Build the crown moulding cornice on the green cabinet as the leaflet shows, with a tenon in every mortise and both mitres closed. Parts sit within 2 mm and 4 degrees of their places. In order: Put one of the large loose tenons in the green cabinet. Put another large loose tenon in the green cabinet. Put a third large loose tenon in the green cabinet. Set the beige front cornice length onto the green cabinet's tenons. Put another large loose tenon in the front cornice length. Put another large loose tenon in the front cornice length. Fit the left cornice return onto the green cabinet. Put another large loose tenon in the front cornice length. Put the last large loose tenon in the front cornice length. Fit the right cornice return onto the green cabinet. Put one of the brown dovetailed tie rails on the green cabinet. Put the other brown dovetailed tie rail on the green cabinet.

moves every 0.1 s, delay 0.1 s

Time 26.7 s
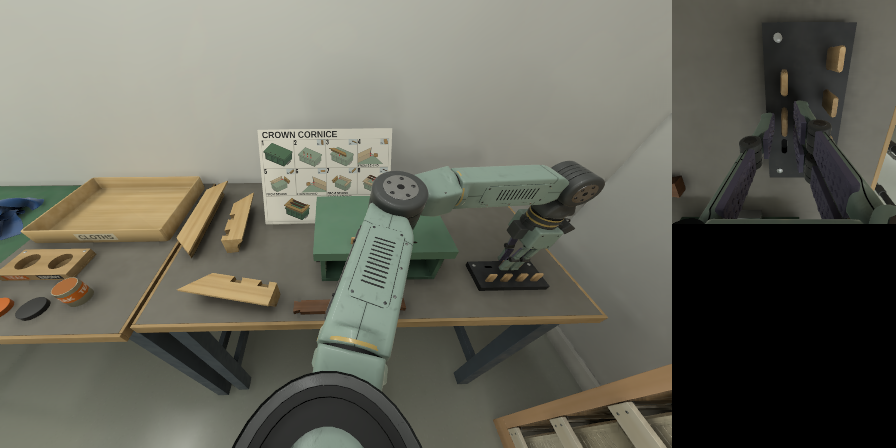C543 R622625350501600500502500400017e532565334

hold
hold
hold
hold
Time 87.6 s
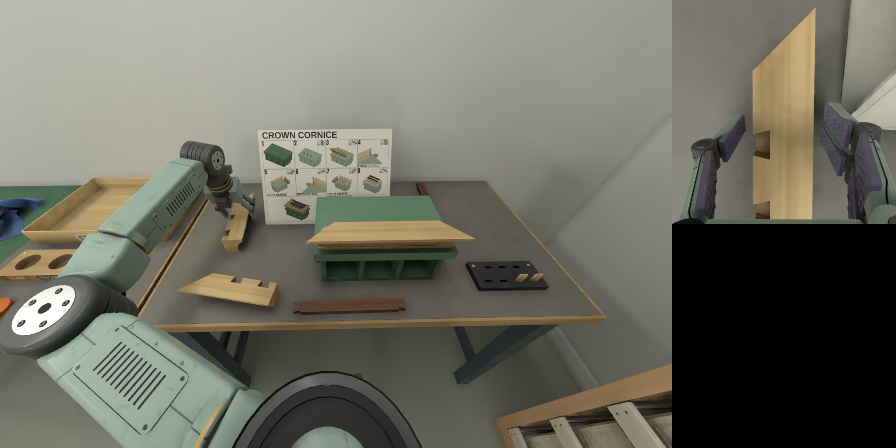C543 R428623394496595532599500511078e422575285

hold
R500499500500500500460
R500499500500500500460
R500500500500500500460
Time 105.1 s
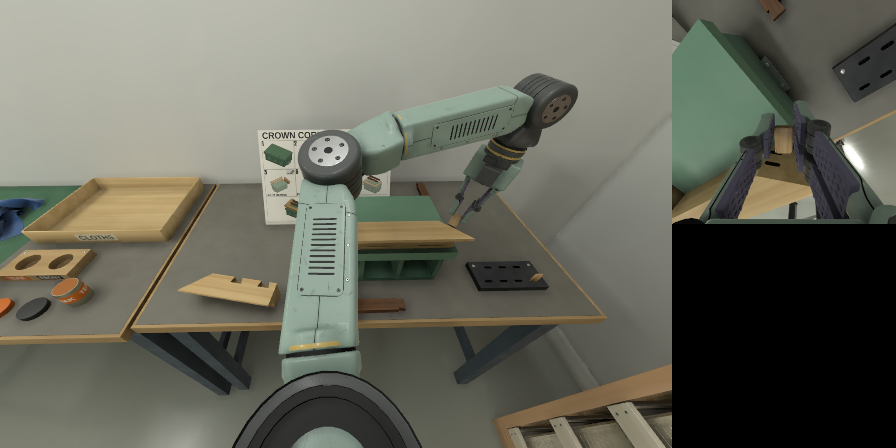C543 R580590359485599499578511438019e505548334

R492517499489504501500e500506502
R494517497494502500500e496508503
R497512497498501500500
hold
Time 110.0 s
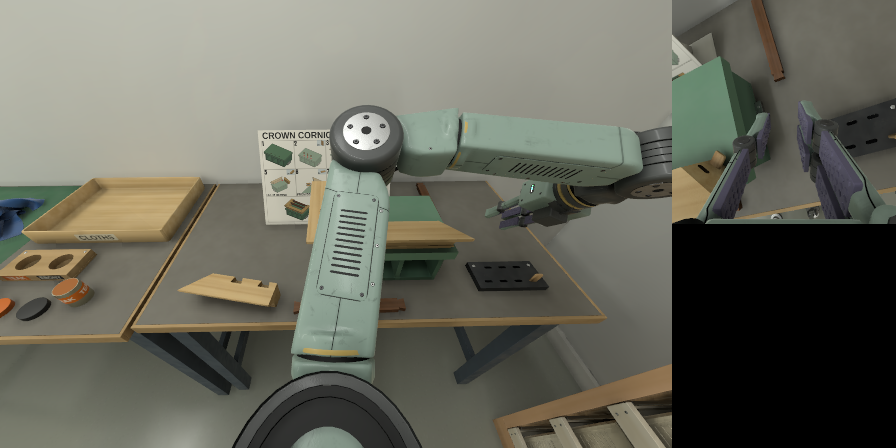C543 R602588350491581559593528476028e518538329

R543525472524494489500
R543526472524495488500
R542526473524495488500e563519476
R540526475523496488500e561523472
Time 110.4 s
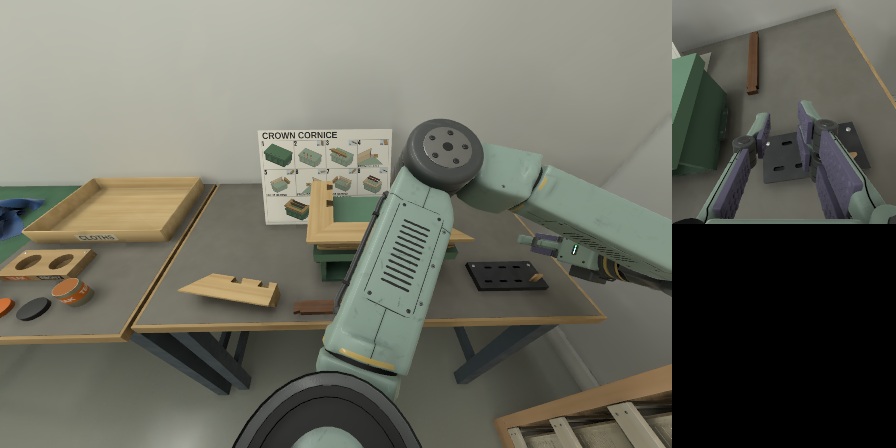C543 R620598339495557582598519493028e542541323

R537529479522497488500e555529472
R529531487518498490500
R519533494513499493500
R510530499507499496500
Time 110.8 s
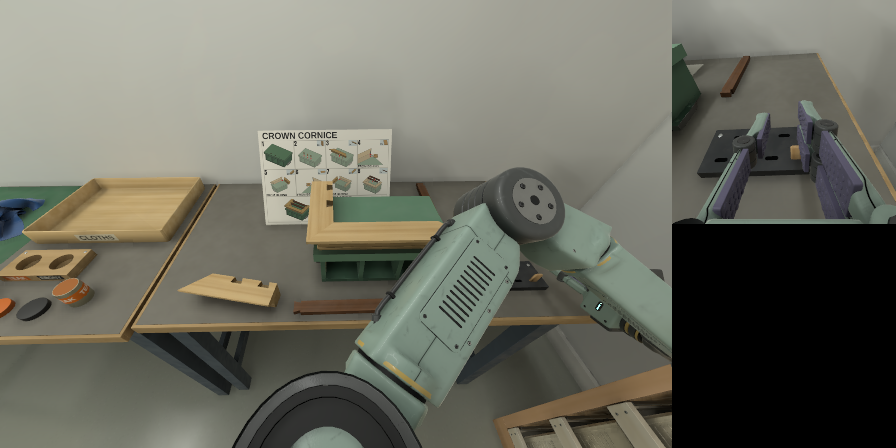C543 R635610331497531595600504502028e565553312

R503528502503500498500
R501524503
R500514503
R500505501
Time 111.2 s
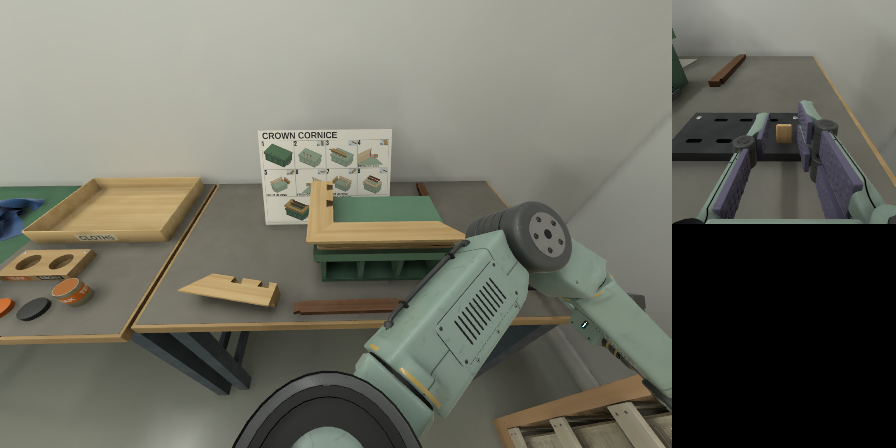C543 R637622331497524597600500503028e570562309

hold
hold
hold
hold
hold
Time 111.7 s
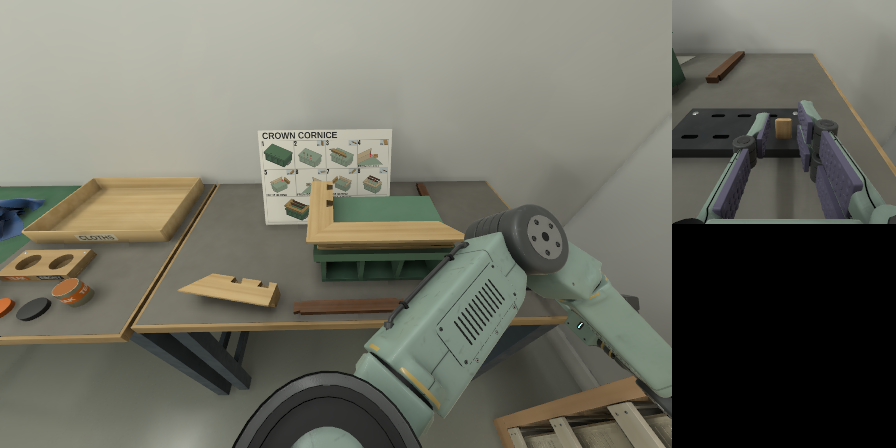C543 R637623331498524597600500502028e570563309

R500502506
R500504511
R499505513
R499504511500500499500
R500502507
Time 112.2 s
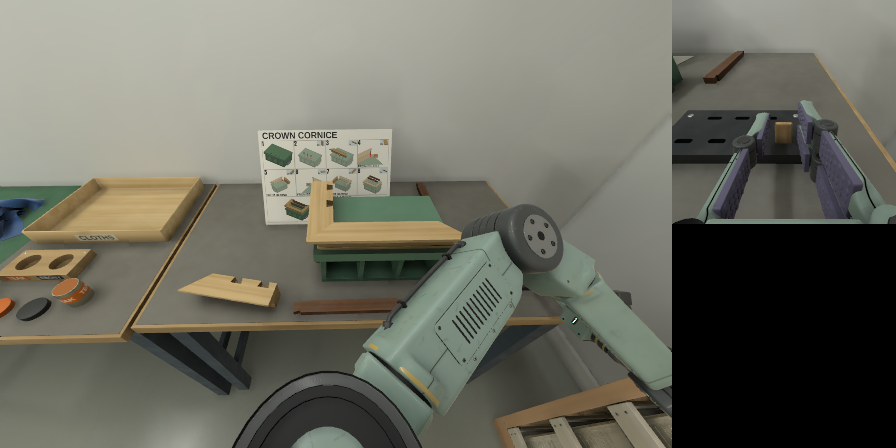C543 R637624334498524597600500502028e569564310

R500501503
hold
R500500500500500500472
R500500500
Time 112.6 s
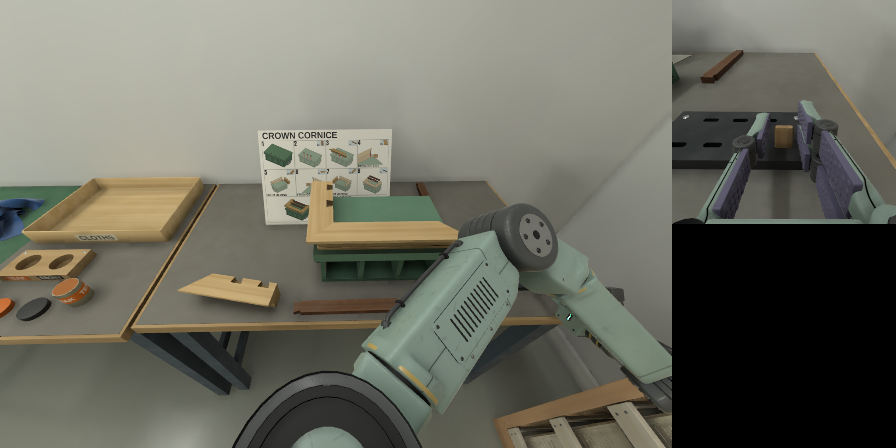C543 R637625336498524597600500502028e569564311

hold
hold
hold
hold
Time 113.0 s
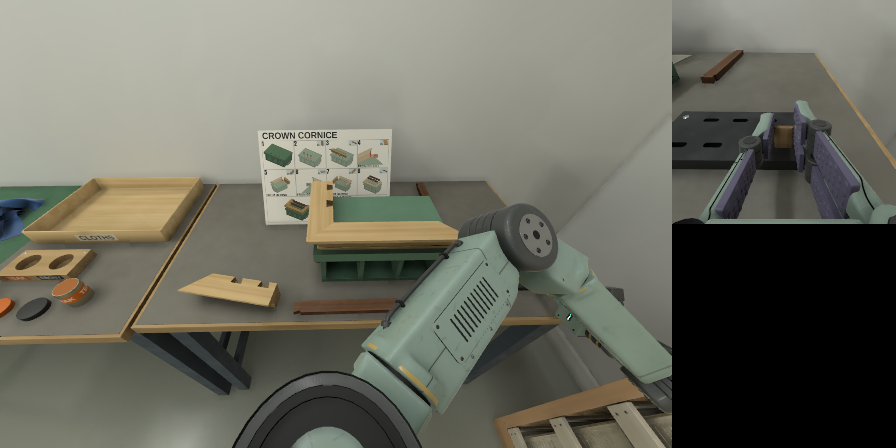C543 R637625336498524597600499503019e569564311

hold
hold
hold
hold
R500489500499500501500
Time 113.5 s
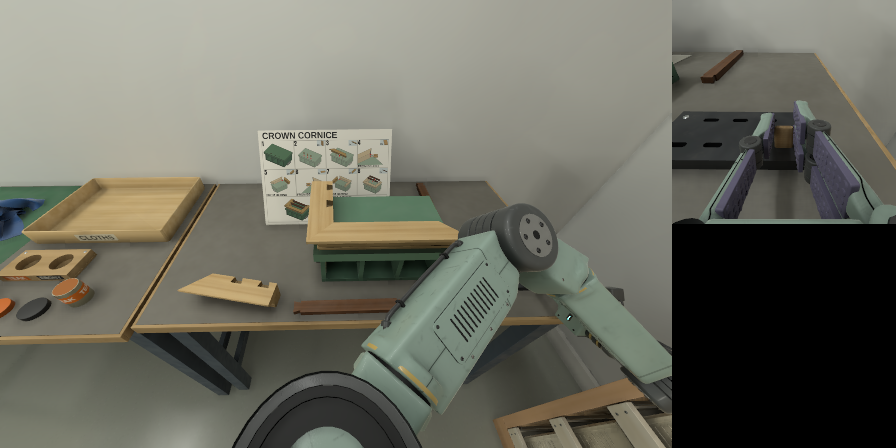C543 R637625336498524597600499503019e569564311

R499477500498500501500
R497470502493500504500
R494469505487501507500
R487470510483502509500
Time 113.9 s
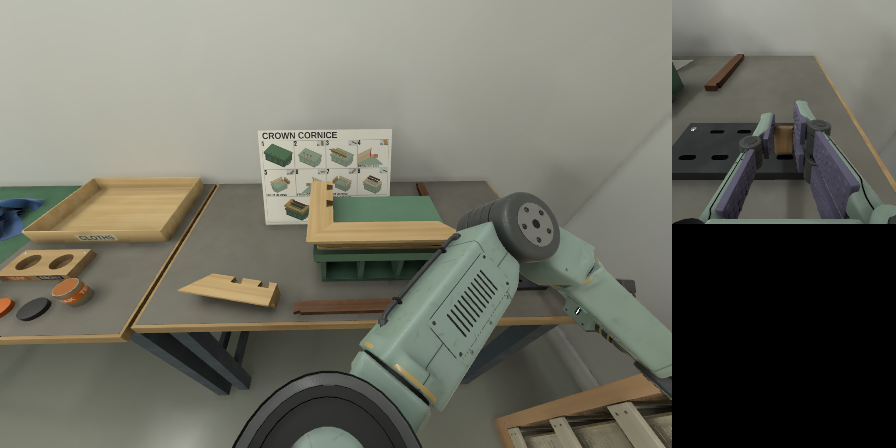C543 R637617337497528596600502502019e566558312

R478470513480503511500
R469472517478504511500
R464474519478504511500
R460475521477505511500e446482521
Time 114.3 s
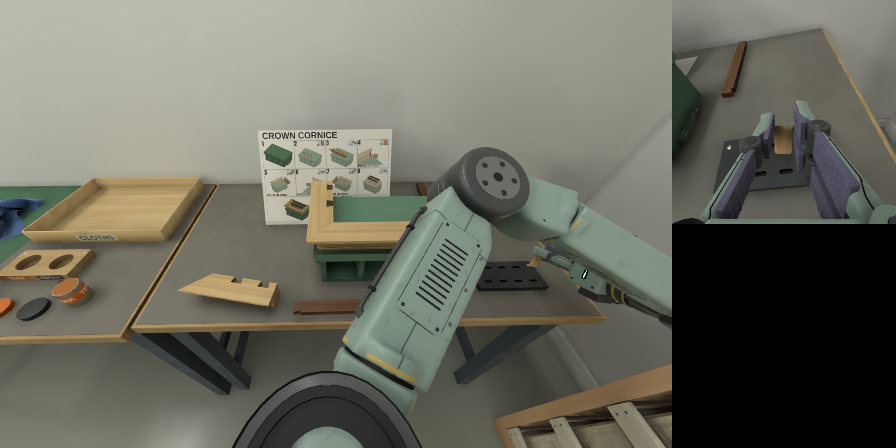C543 R629605341495553585599516495019e551546320

R458475521477506511500e445493521
R457476522477506510500e446497518
R456477522477506509500
R458478521477507509500
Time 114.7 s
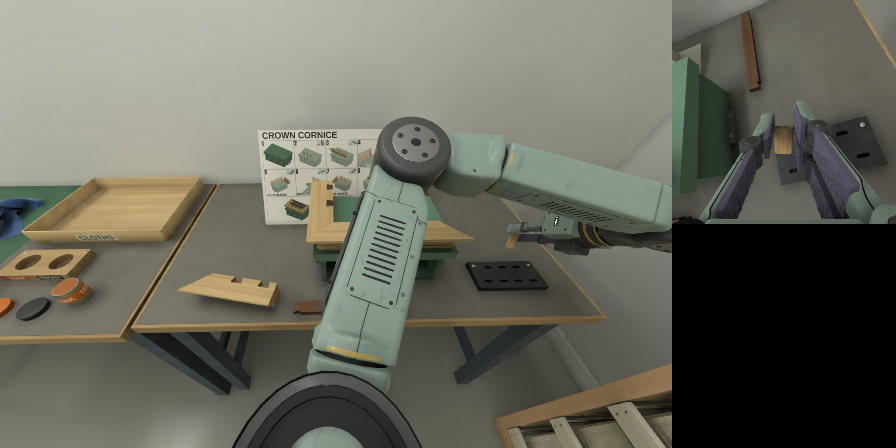C543 R612595350492576564594527480019e528540328

R459480520477508508500
R463484517477509507500
R464486515477509507500
R468490511477509506500
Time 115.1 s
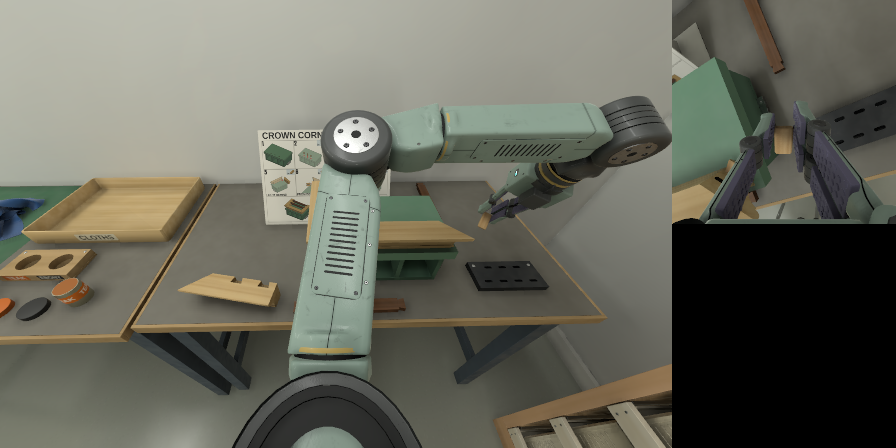C543 R595586357489592537588526460019e512540331

R473494508477509505500e491506503
R478501503477510504500
R482507499477510503500
R485512497479509502500e501513505
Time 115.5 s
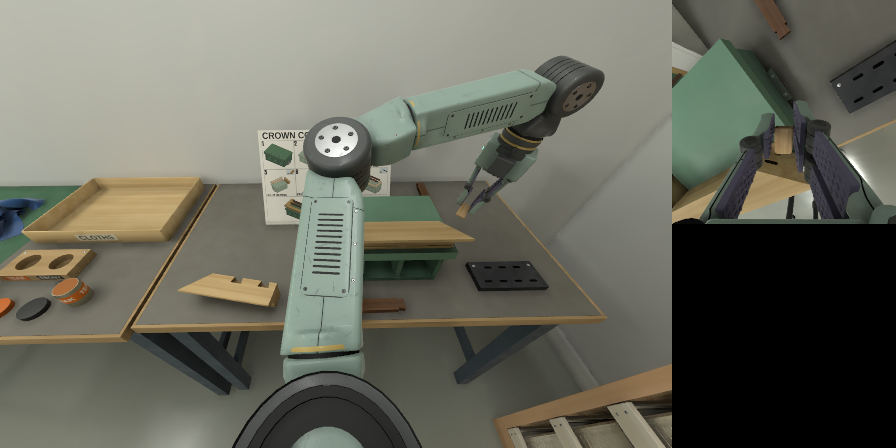C543 R583584361486599507580515442019e507543332

R487516496483507502500e499511504
R490518495489504501500e496505502
R493518495494502500500e494500501
R497511497e495497499
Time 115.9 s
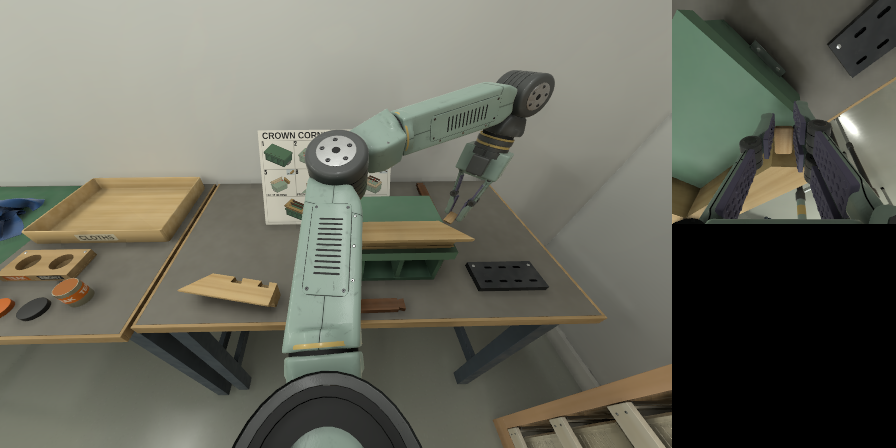C543 R578590359484597484573501431019e506548334

R499504499500500500500
hold
hold
hold
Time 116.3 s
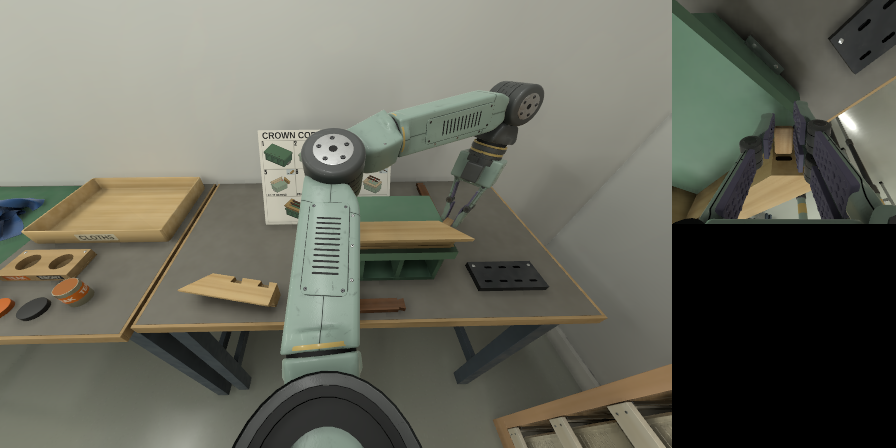C543 R577592358483597482572500431019e505547334

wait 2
R499500499
R498500497
R497500496
R496500496
R496500497
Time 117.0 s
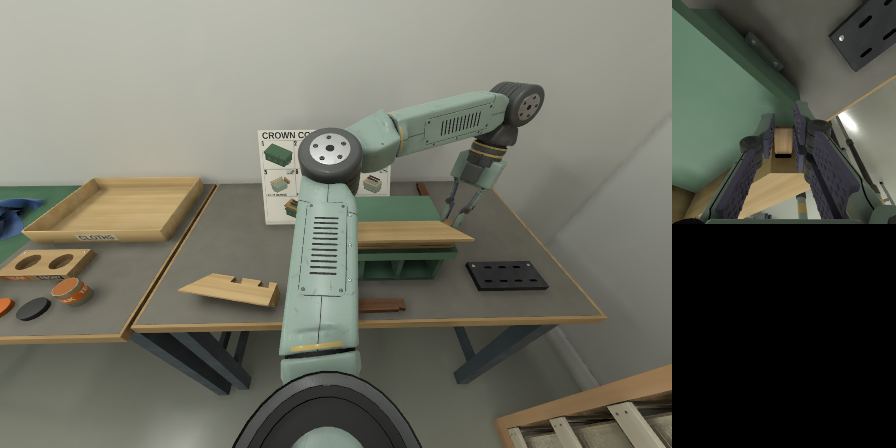C543 R576593357483597483572500431018e504547334

R497500497
R498500498
R498500498
R497500497
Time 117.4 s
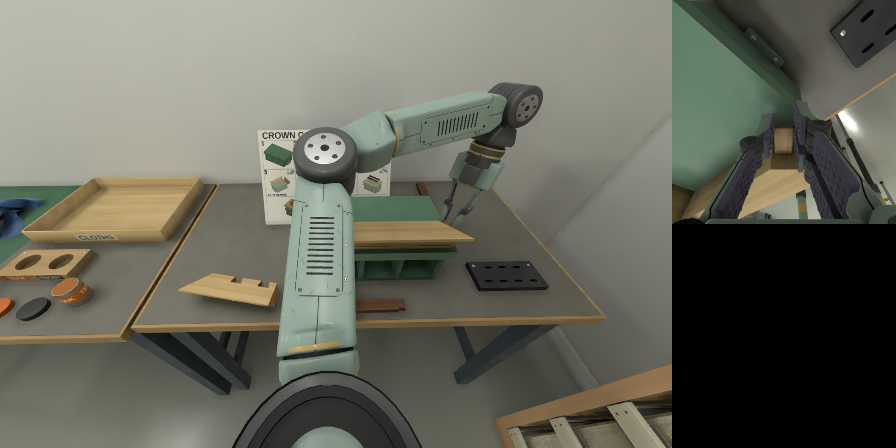C543 R575593356483597482572500431018e502547334

R497500496
R496499496
R496499496
R496500496
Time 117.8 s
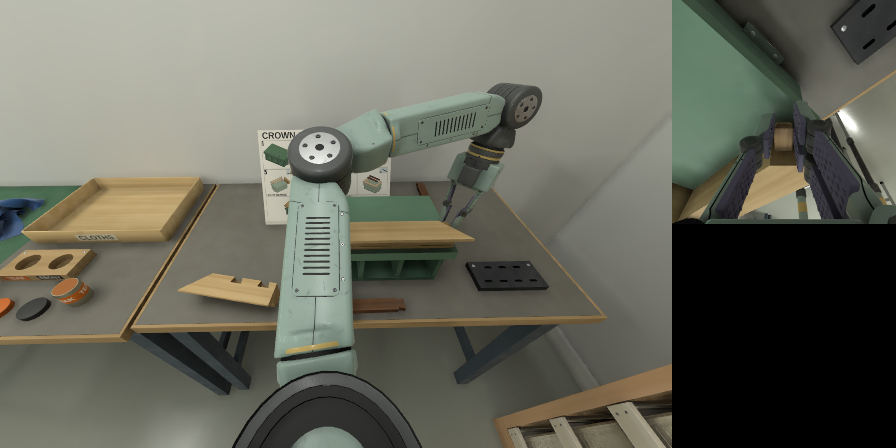C543 R573592355484597483573500431018e500546333

R495500495
R495500495
R495500495
R496500496
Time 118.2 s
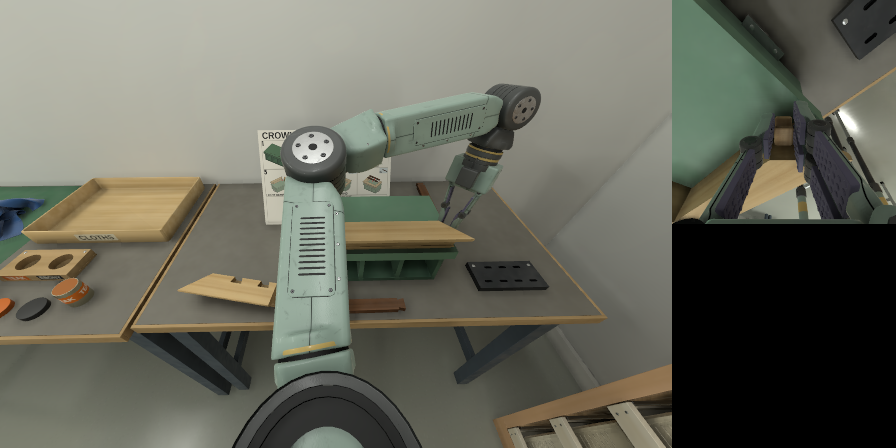C543 R572592353484597483572500431018e497546333

hold
hold
hold
R500500500500500501510
R500500500500500501509
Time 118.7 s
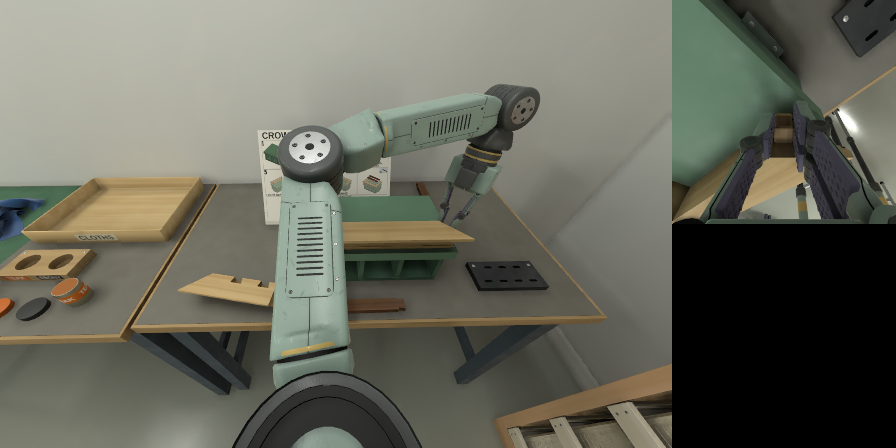C543 R571592352484597483573500431018e497546333

hold
hold
hold
hold
R503490504500500499500
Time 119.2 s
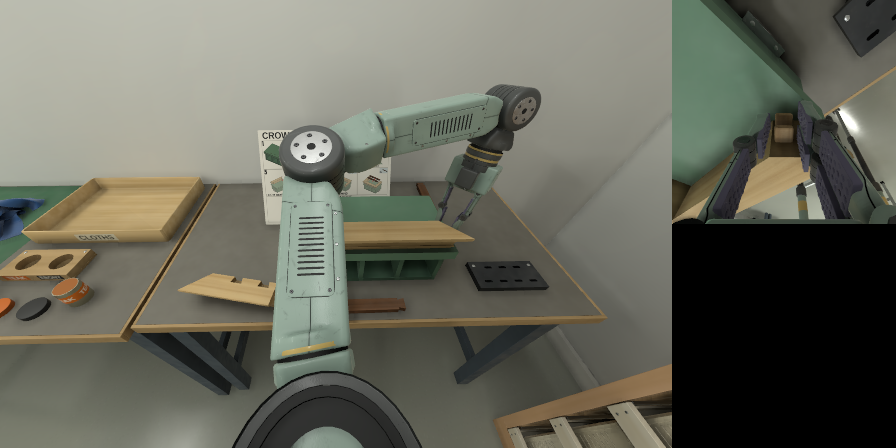C543 R571592352483597483573500431028e497546333

R506480508502500498500
R505471511508500494500
R500469512514500490500
R495466513519501487500
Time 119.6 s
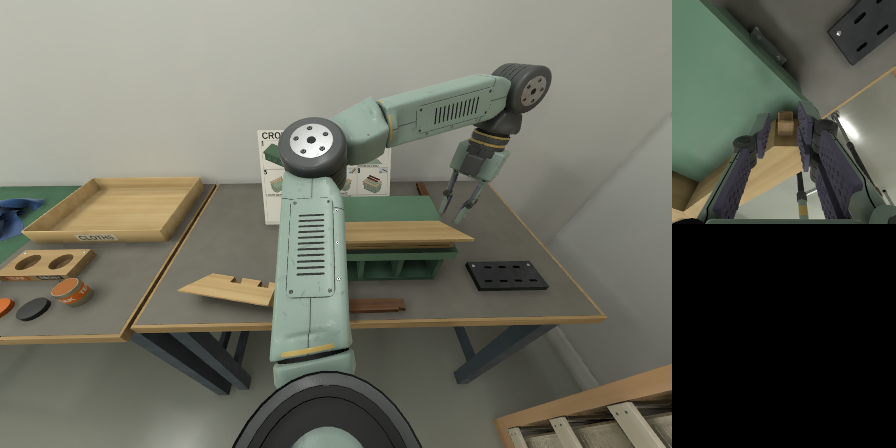C543 R573584356489599490573501431028e498543332

R492467512520502486500
R481470507519505488500e455500490
R468476501516508492500e451509490
R455483496513511497500e446510485
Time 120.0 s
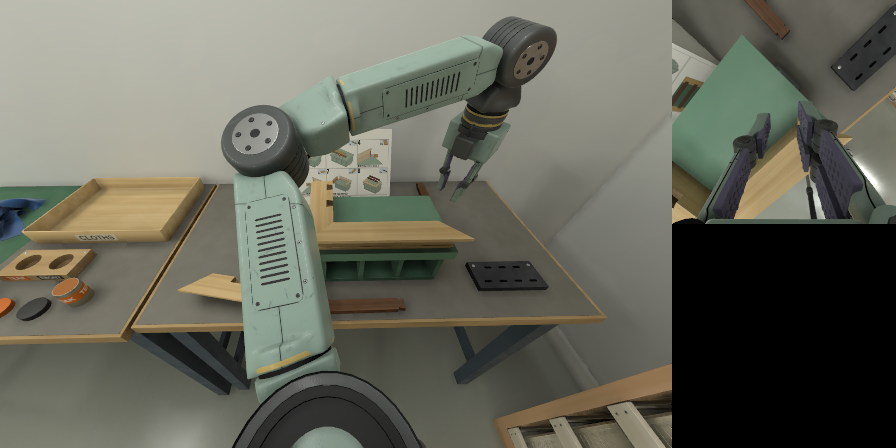C543 R567571359506598517570508429028e483537327

R449490491510513501540
R445495488506514504540
R444499486504515506540
R444501485502515508540
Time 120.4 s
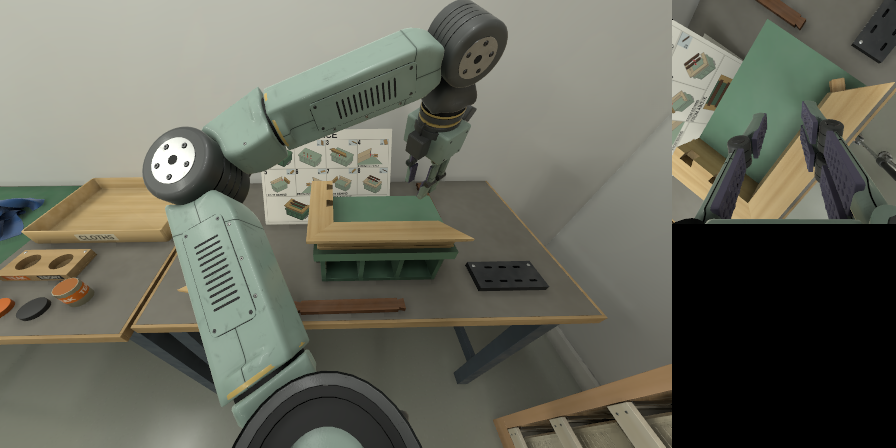C543 R547567356510595529556519419039e461541319

R444503484502514509535
R445504484501514510500e461504466
R445506484500514510500e463501461
R445506483498514510500e465497455
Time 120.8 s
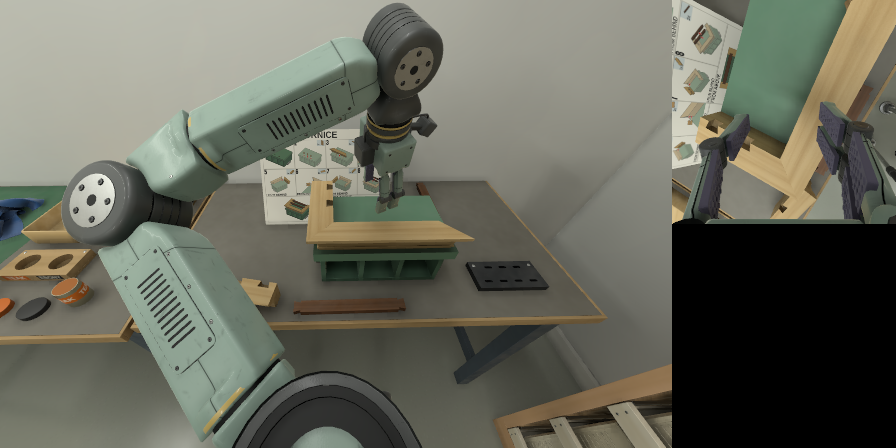C543 R524568349505595531535528411074e444545307

R444507483498514510500e467502455
R447508484498513510500e471500453
R445510484497513510500e474498447
R447510485497512509500e478500448
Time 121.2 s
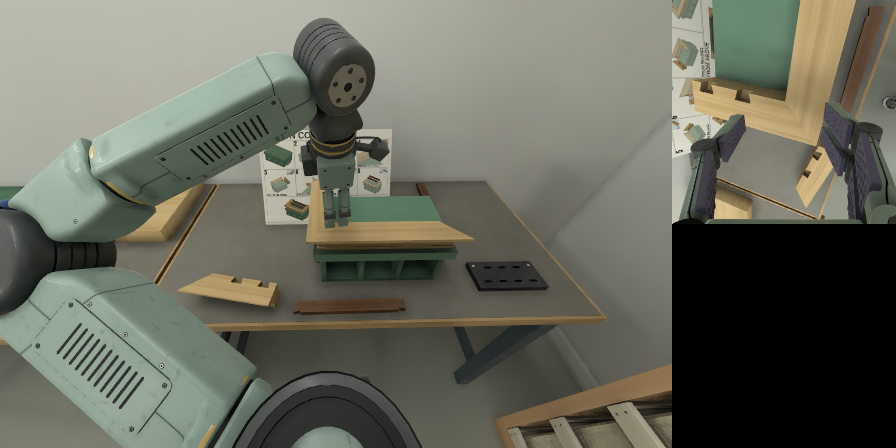C543 R502571342498595530513530405078e430546288

R446512484496512509500e481503449
R448515485496511509500e485505453
R447518485495510509500e489503451
R449521487495508509500e492503455
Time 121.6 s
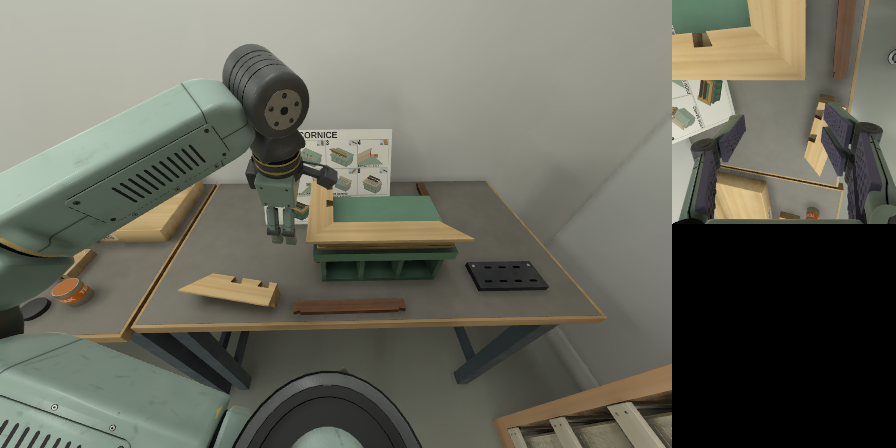C543 R480576336490596526494525403078e422547267

R450525488494507509500e494506462
R454530489493505508500e498500466
R458535491492502507500e500499474
R462539492492500507500
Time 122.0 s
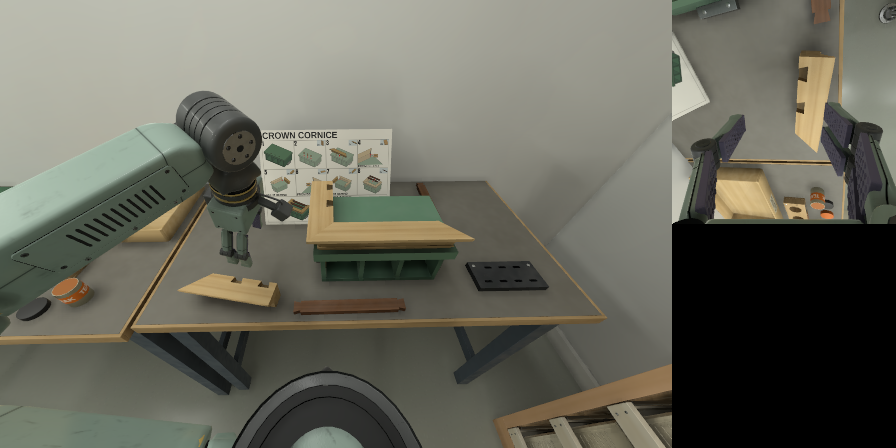C543 R460588331482597519483515403078e419549250

R464542493492499507500
R470539495493499506500
R476534496495499505500
R484527497497499503500
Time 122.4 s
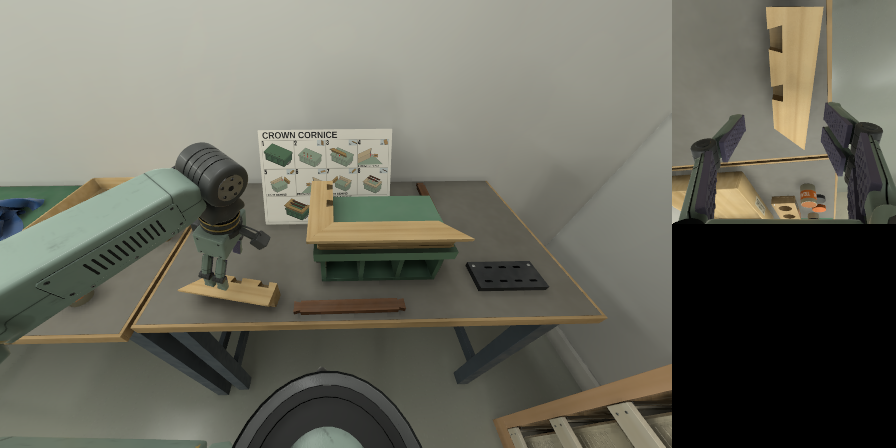C543 R446604328474596508482503402078e418552245

R489523498498499502500
R494513499
hold
hold
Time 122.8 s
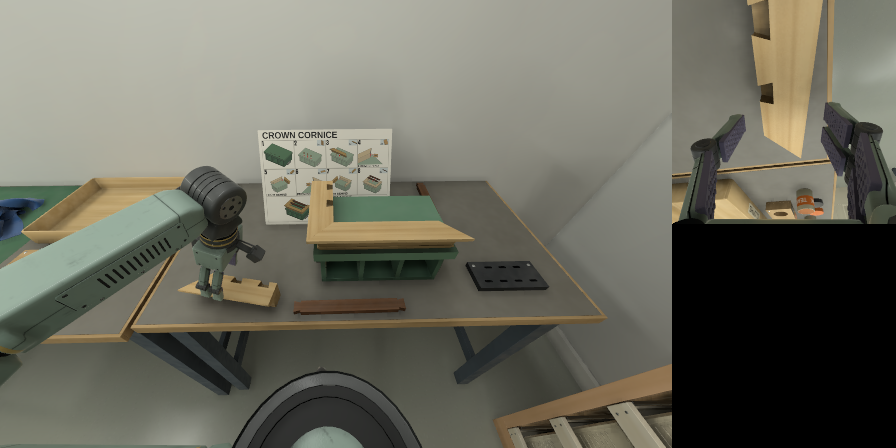C543 R442612327471596505483500401078e417555244

hold
R500500501
hold
hold
hold
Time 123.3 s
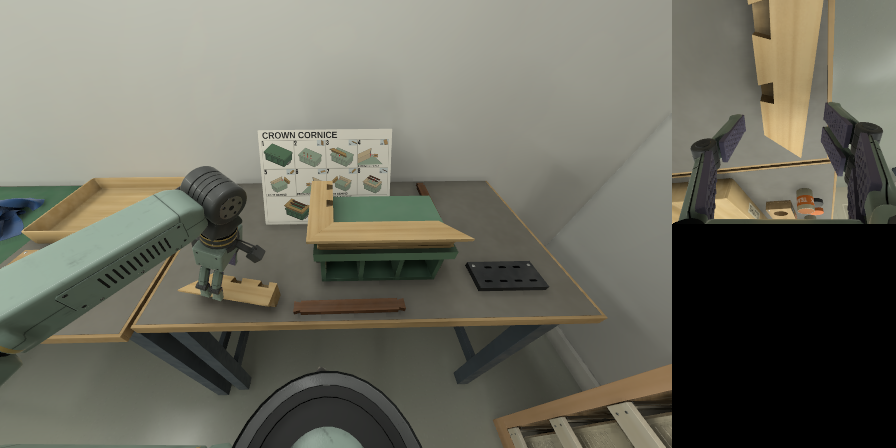C543 R442611328471596505483500401078e417555244

R499509500
R497518500
R497523500
R497522500
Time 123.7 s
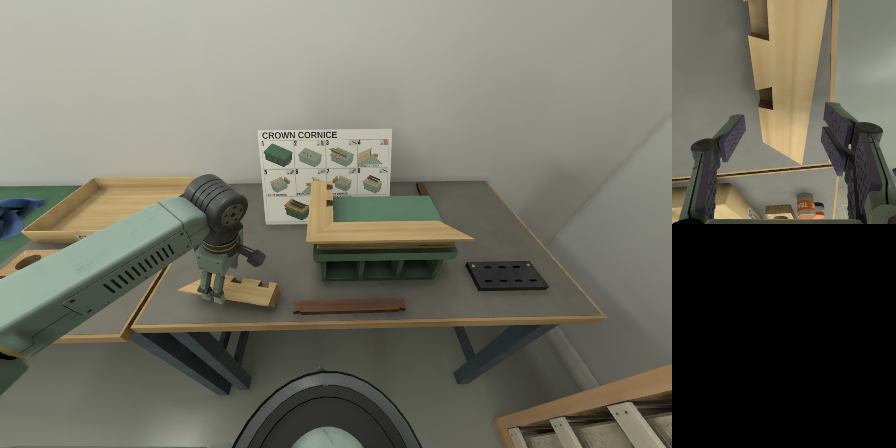C543 R441616328471596505483500401078e417557244

R498519500499500500500
R498513501
R499507501
hold
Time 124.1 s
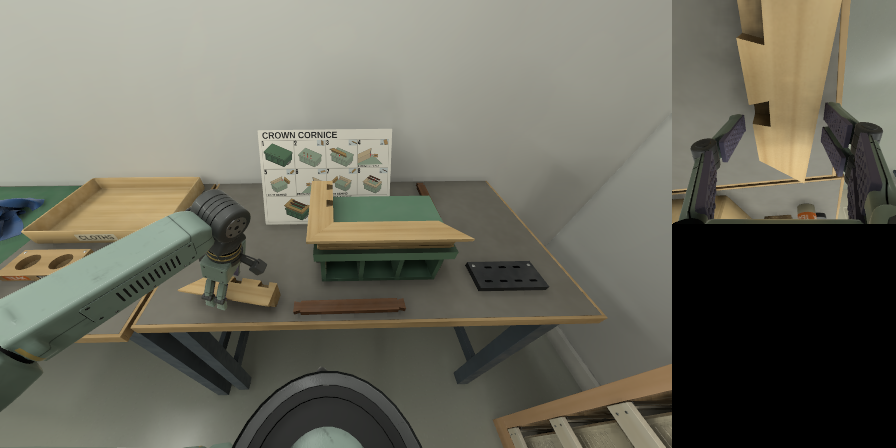C543 R440623328471596504483499401078e416560245

hold
R500500499500500500460
R500500499500500500460
R500500500500500500460
R500500500500500500460
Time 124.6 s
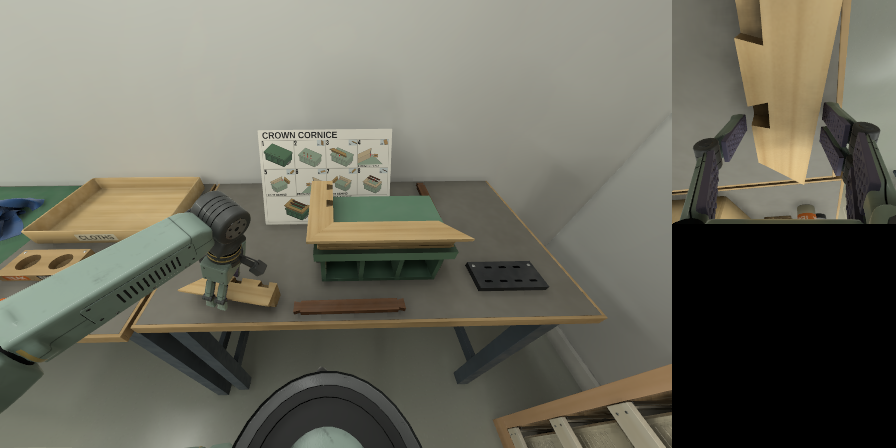C543 R440623328471596504483500401072e416561245

R500500500500500500460
R500500500500500500460
R500500500500500500490
R500500500500500500490
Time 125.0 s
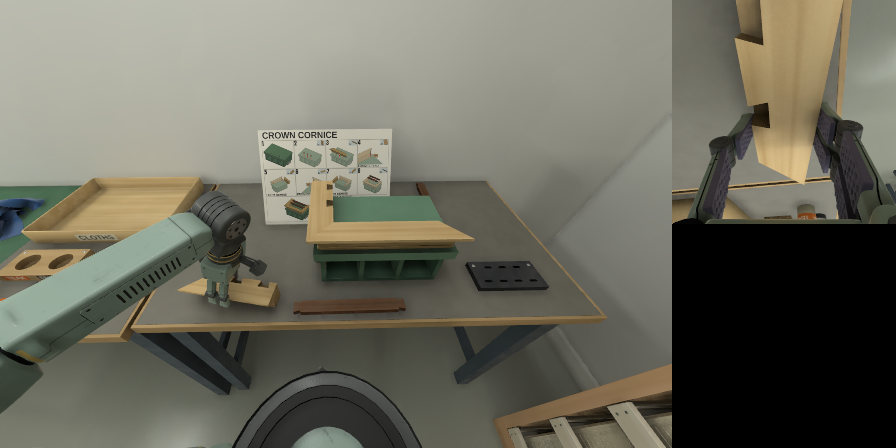C543 R440623328471596505483500401057e416561245

R500500500500500500490
hold
hold
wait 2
R501484500501495499500
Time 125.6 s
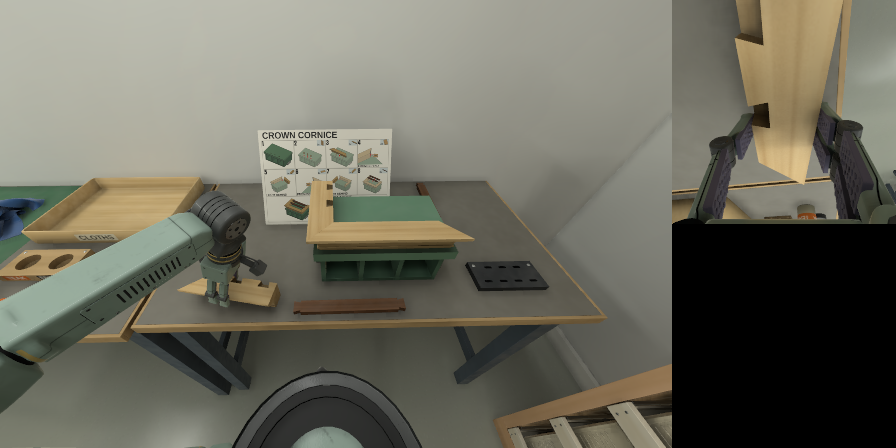C543 R440623328471596505483500401057e416561245

R502468500501489498500
R504454500501482497500
R505452500501478496500
R506451500502475496500
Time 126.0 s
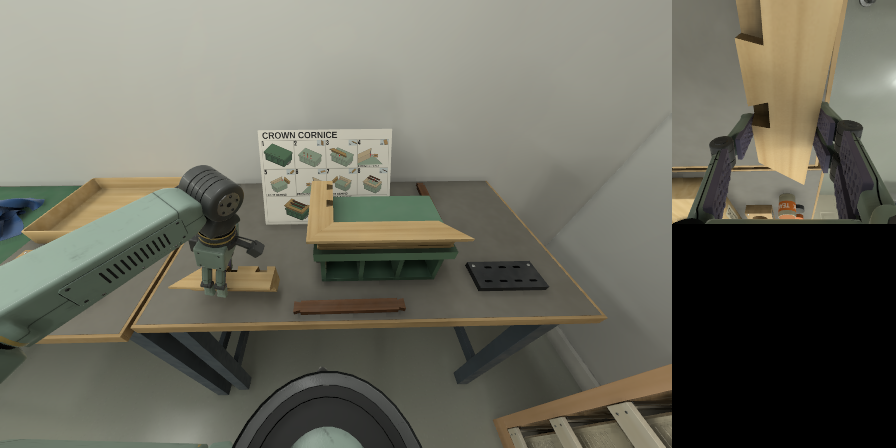C543 R441610327474596501502501400057e417555245

R507453500501474496500
R509454500501473496500
R512455502500473497500e508479515
R521458505500473498500e507486524
